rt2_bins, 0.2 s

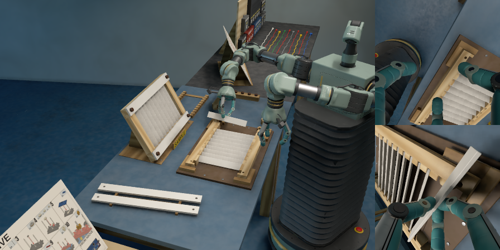R 418 -387 897, 50 41 -76, -75 -23 -62, 0, tips 0 -11 147, 6 4 146, -5 4 146. L 586 42 1031, 0 0 -100, 100 -4 0, 68, tips 0 42 147, 37 -21 146, -36 -21 146. Base. Camera 1714 896 1886, -55 -67 -50, -77 64 0

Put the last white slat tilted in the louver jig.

0 121 151 126 128 124 147 225 128 128 128 128 128 128 128 128 128 128 128 128 128 128 128 132 128 128 128 128 128 128 128 128 128 128 128 128
